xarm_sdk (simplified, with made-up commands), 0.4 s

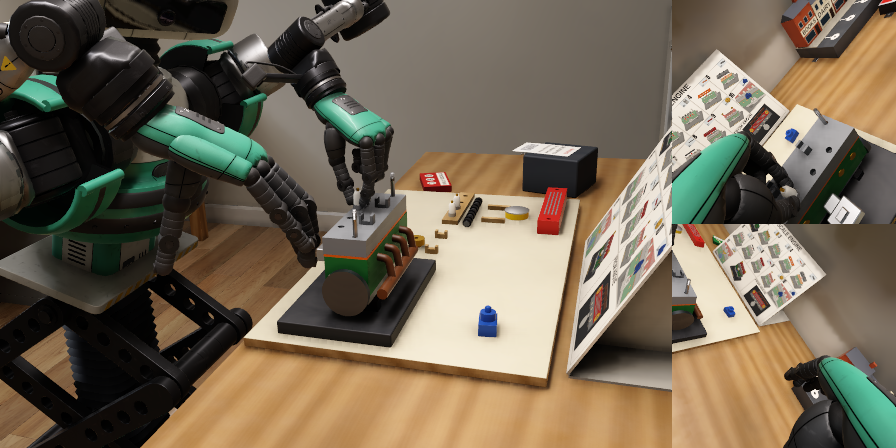R 459 -398 1027, 0 1 -100, 87 50 1, 96, tips 15 -12 123, 21 106 124, 4 106 125, -13 107 122, -28 104 102. L 435 -19 957, 3 -1 -100, -94 35 -3, 0, tips 16 -36 124, 17 -57 125, 6 -45 63, -10 -43 56, -22 -42 51. Base. Camera 759 -907 1256, -35 87 -34, 93 36 -6
right.set_servo_cartesian([458.6, -397.9, 1027.3, 179.6, -0.2, 119.9])
right.set_gripper_position(850)
right.move_thumb(15.0, -12.0, 123.1)
right.move_index(21.1, 105.6, 124.2)
right.move_middle(4.0, 106.3, 125.3)
right.move_ring(-12.5, 106.7, 121.6)
right.move_little(-28.1, 104.4, 102.2)
left.set_servo_cartesian([434.7, -18.7, 957.3, -178.0, 0.1, -110.4])
left.set_gripper_position(0)
left.move_thumb(16.4, -35.9, 124.3)
left.move_index(16.9, -57.3, 125.5)
left.move_middle(6.3, -44.6, 63.0)
left.move_ring(-9.9, -43.1, 56.2)
left.move_little(-21.8, -41.8, 50.7)
base.move(0.0, 0.0, 0.0)

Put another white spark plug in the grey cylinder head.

right.set_servo_cartesian([458.6, -397.9, 1027.5, 179.6, -0.2, 119.9])
right.move_thumb(14.9, -12.0, 123.1)
left.set_servo_cartesian([434.5, -18.6, 957.4, -178.0, 0.2, -110.4])
left.set_gripper_position(28)
left.move_thumb(16.6, -32.9, 124.5)
left.move_index(16.5, -60.3, 125.8)
left.move_middle(6.3, -44.1, 63.2)
left.move_ring(-10.0, -43.3, 56.2)
left.move_little(-21.4, -41.8, 50.7)
